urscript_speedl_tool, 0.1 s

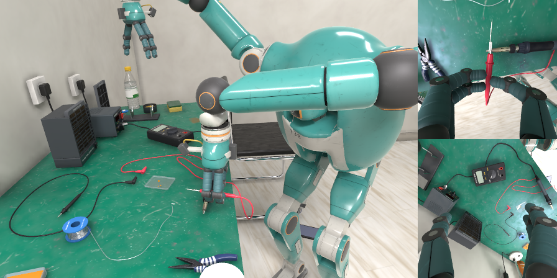R -236 111 971, 0 100 0, 71 0 -71, 126, tips 0 -75 146, 12 74 147, -12 74 147. L 0 386 541, -1 100 0, 26 0 96, 5, tips 0 13 129, 12 -9 130, -12 -9 130. Camera 451, -2 41 91, 100 6 0

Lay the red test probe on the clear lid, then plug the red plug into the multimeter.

speedl(in_tool([0.000, 0.000, 0.000, 0.00, 0.00, 0.00]), a=5) # right
rq_move(0) # right
set_thumb([0.000, 0.000, 0.000]) # right
set_index([0.000, 0.000, 0.000]) # right
set_middle([0.000, 0.000, 0.000]) # right
speedl(in_tool([0.100, 0.071, -0.090, 0.00, 0.09, -0.48]), a=5) # left
rq_move(255) # left
set_thumb([0.000, 0.000, 0.000]) # left
set_index([0.000, 0.000, 0.000]) # left
set_middle([0.000, 0.000, 0.000]) # left
